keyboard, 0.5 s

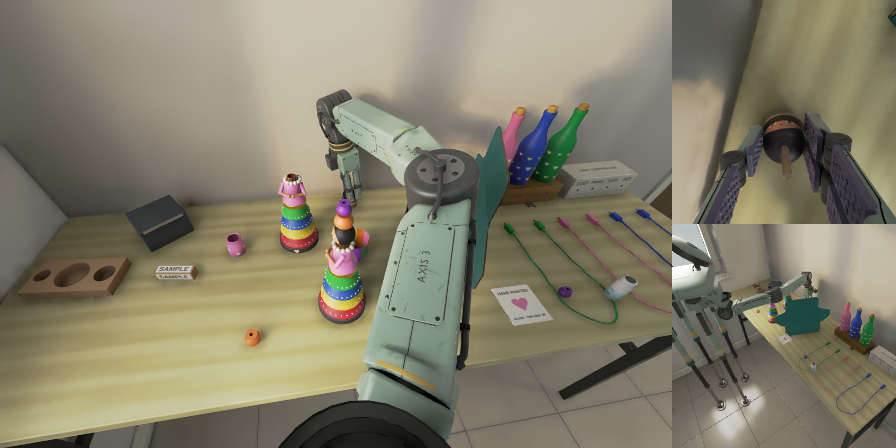R 41 496 656, 17 98 5, 42 -3 -91, 37. Base. Camera 546, 0 69 72, 100 0 0

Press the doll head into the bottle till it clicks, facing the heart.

> a3 r61 s7 q5 x11
